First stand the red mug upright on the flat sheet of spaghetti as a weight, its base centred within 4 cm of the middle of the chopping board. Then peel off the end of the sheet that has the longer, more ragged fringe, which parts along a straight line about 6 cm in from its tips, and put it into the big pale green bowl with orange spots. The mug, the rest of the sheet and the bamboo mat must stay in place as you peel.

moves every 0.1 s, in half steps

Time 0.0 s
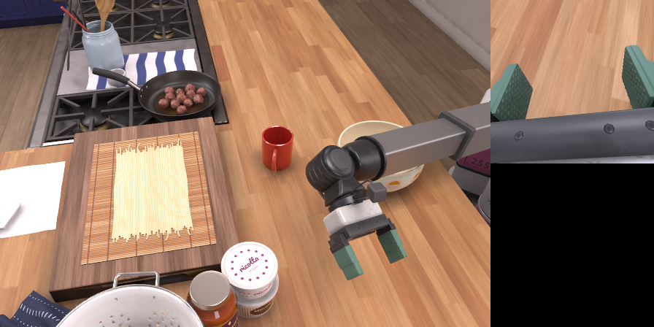C543 R554664361536542417415477452094e557649415

R500498500
R497490510503504499500
R490478526507508499500
R481468551512516500500
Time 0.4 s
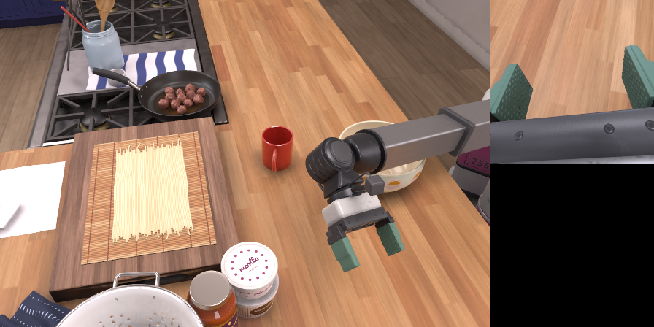C543 R553662365533545417413479455094e557646417

R473462574517522498500
R468470592520528497500
R463484601523530496500
R463494605522532494500
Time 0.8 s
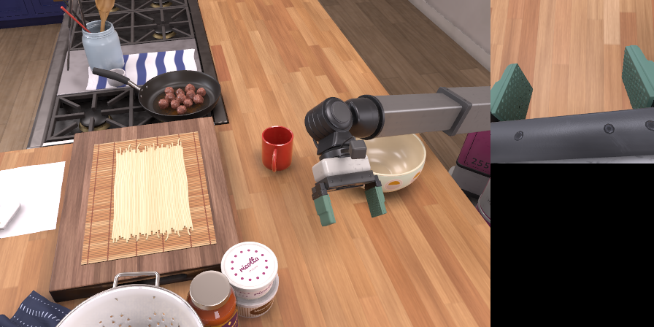C543 R546657384517556419405487471094e558637433

R463500605520532493500
R463502605520532493500
R461502604520534493500
R461502604519534494500
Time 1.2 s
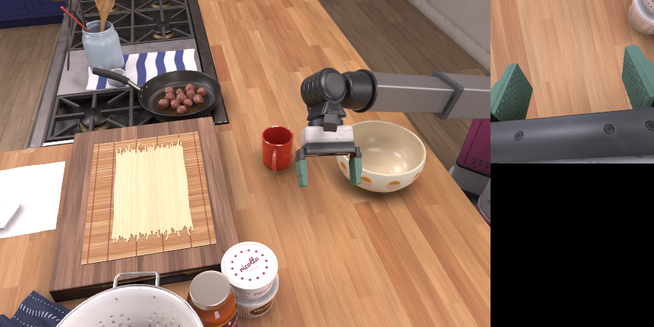C543 R538658407502567425400495493094e558633451

R463502605517536493500
R463502605517536493500
R462500607517536493500
R463500605517536493500
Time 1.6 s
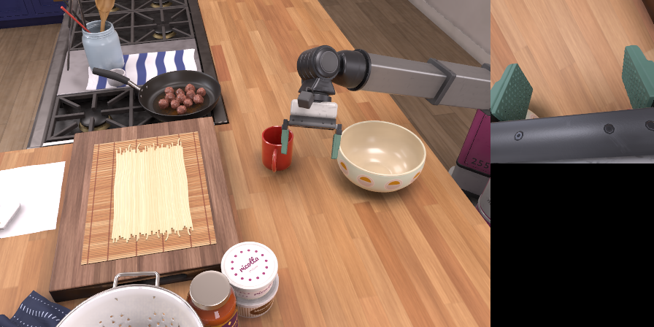C543 R529658430487575435402499519094e558630467

R463500605515538494500
R463504605515538494500
R465506606515538494500
R466514604515538493500
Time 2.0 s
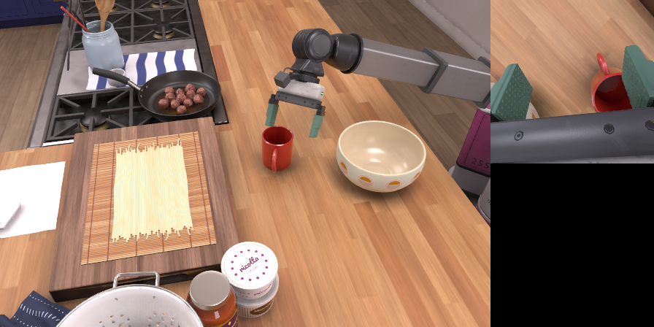C543 R522659452475582449411500545094e557627482

R468524601514538492500
R470530588513534493500
R477532567510528494500
R487524541507518495500
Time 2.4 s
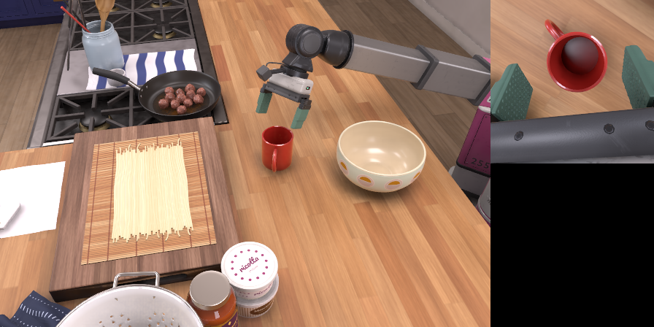C543 R516666469469587462423501564094e554631492

hold
hold
hold
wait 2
R502496496
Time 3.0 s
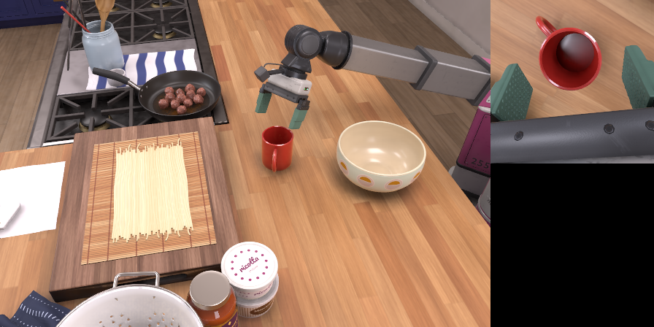C543 R516667470469588463424500565094e554631493

hold
R502496496
hold
hold
R498516492
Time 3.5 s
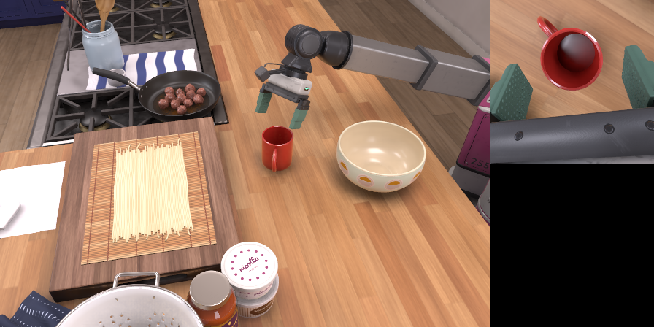C543 R516666470469588463424500565094e554631493

R495534484501498503500
R495548484
R498554487
R499552493
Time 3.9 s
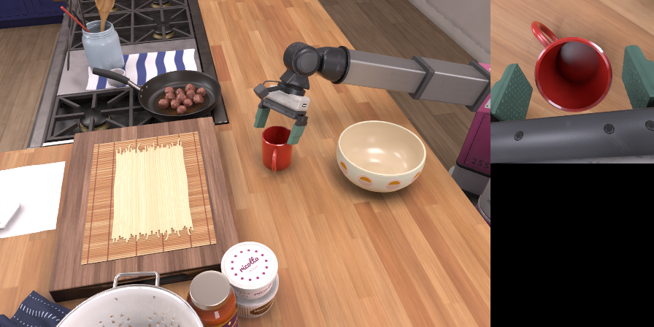C543 R515677467468587463424499564094e553640491

R499544497
R500536500
R500530500
R501514498
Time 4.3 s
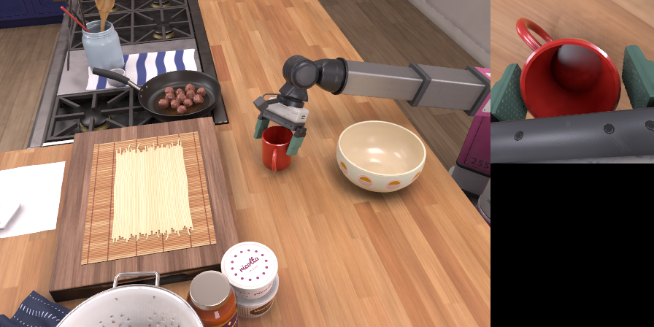C543 R515685467468587463424499564094e554648490

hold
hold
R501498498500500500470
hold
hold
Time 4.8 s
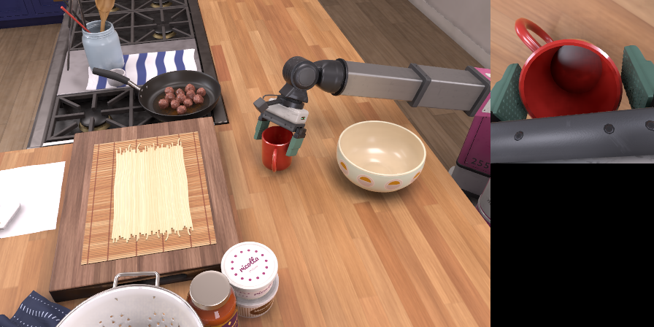C543 R515685467468587463424500564079e554648490

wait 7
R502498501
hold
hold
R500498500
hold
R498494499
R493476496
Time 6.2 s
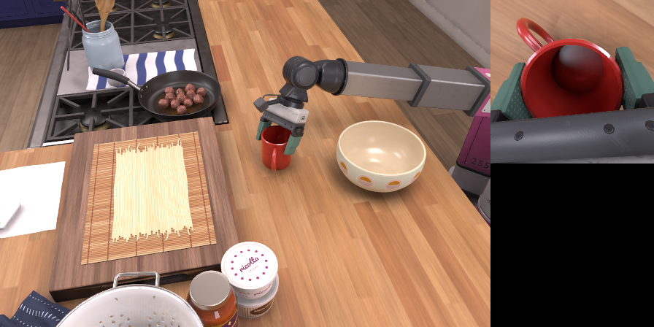C543 R514685467468587463424499564079e553648491

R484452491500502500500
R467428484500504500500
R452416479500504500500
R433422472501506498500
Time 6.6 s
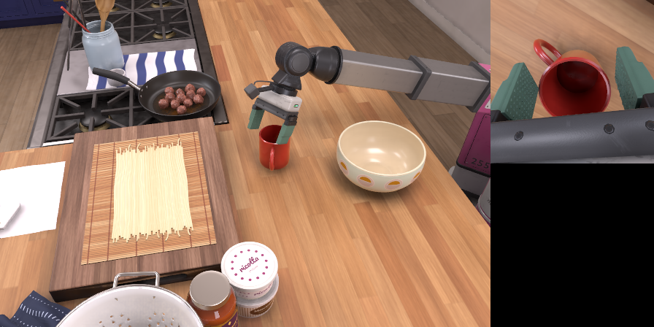C543 R508672464468587464425500566081e547637488

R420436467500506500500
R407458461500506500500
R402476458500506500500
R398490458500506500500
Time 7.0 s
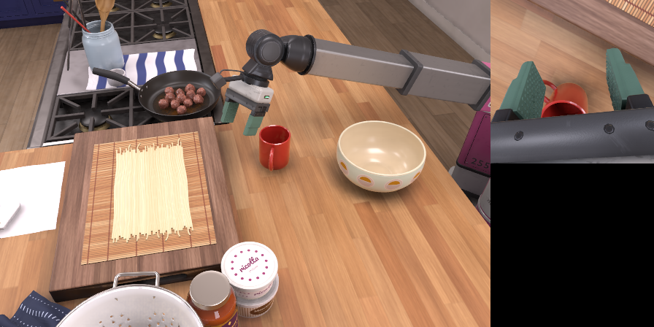C543 R489663457467588465428500569064e529627480

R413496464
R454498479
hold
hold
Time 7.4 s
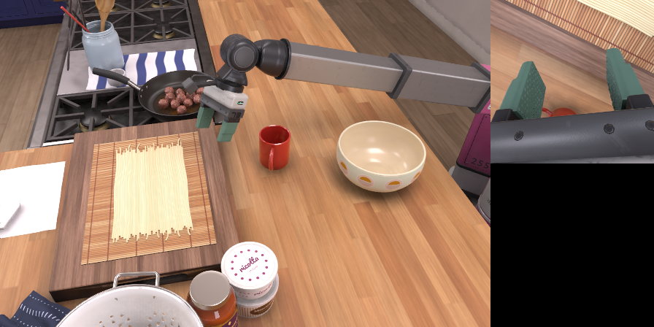C543 R478663452466588466429500570064e517627475

hold
R504498500500500500504
R518498505
R538496514499498502511
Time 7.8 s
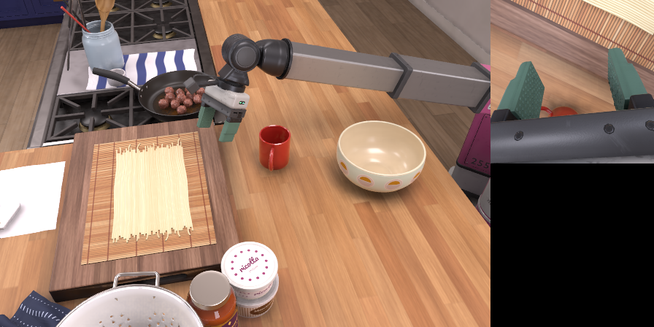C543 R479663453466588466429500570068e519627476

R561496522499496502500
R575498530498494504508
R585500533498494504500
R588502535498494504507
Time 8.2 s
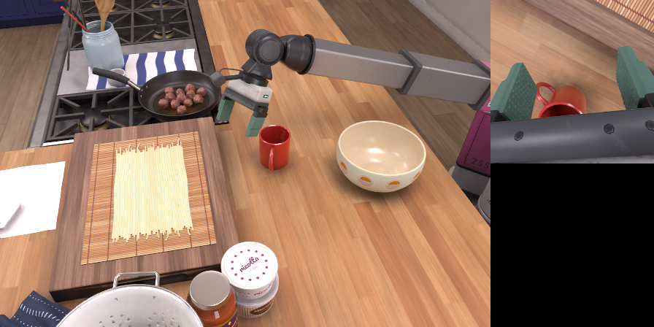C543 R493663459466586463427499568083e533628483

R586508534497494501500
R580516533497496501504
R565518527500496500500
R549516518500496500500
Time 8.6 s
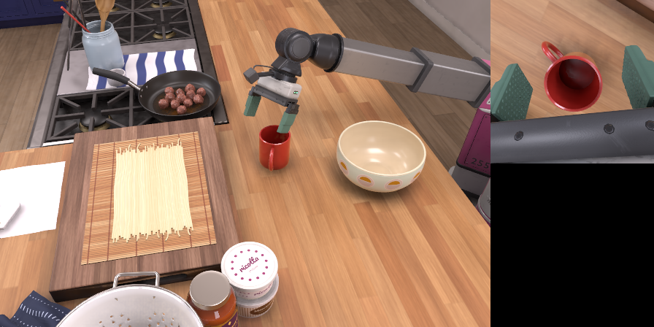C543 R510666466466586461424500565094e549632490

R527510508
hold
hold
hold
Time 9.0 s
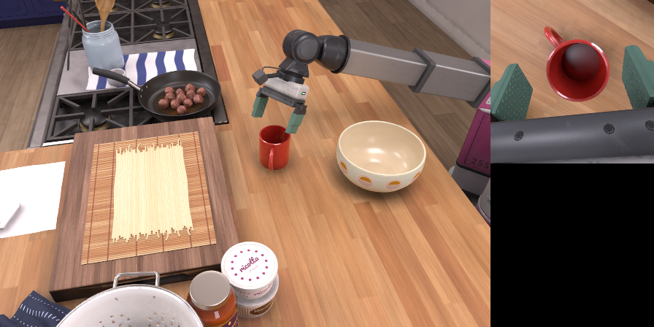C543 R513668467467586460424500564094e553633492

R498516499
R497536501501500498500
R497552501
R500556500
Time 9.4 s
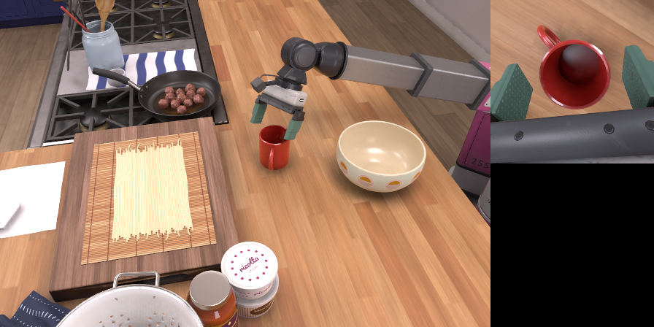C543 R513674468467586461424500564094e552639492

R501550498
R501544498
R501536498
R503528499
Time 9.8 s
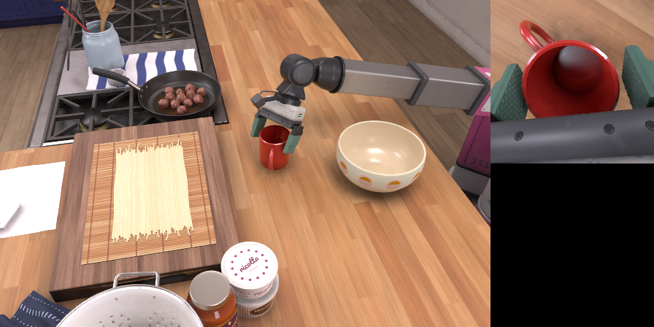C543 R513684468467586461424500564094e552648492

R501516498
hold
R500498500
R500498500500500500470
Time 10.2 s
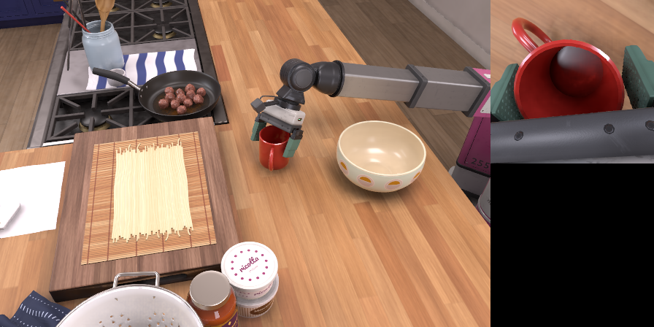C543 R513687468467586461424500564094e552650492

hold
hold
hold
hold
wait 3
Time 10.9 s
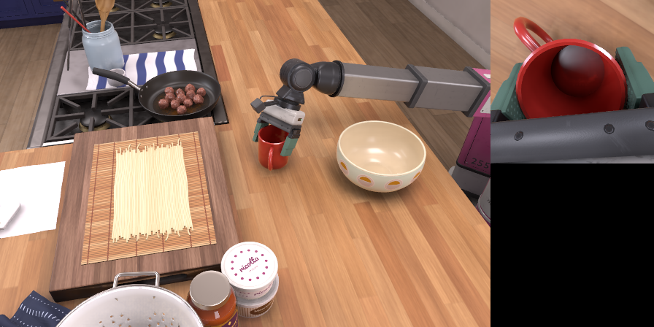C543 R513687468467586461424500564079e552650492

R496476495
R484452491
R469428485
R455414482
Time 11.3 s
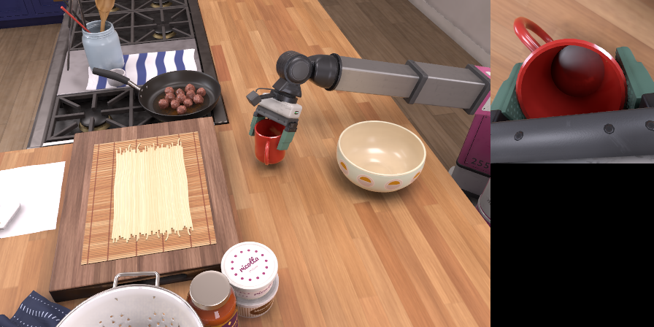C543 R509679466467586461424500564079e548643491

R438416475
R423432469499498502500
R411454463
R403472461
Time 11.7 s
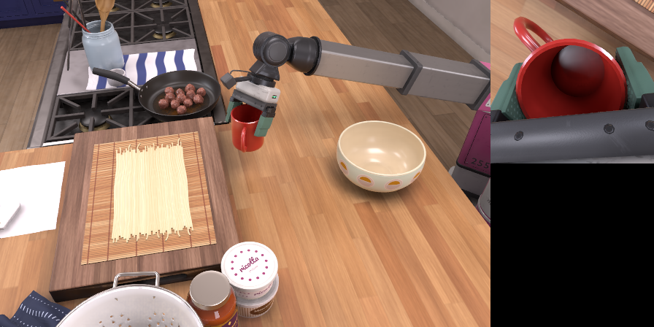C543 R494665460467586460423500564079e533630485

R400486459
R399492460500498500500
R400496461
R401496460
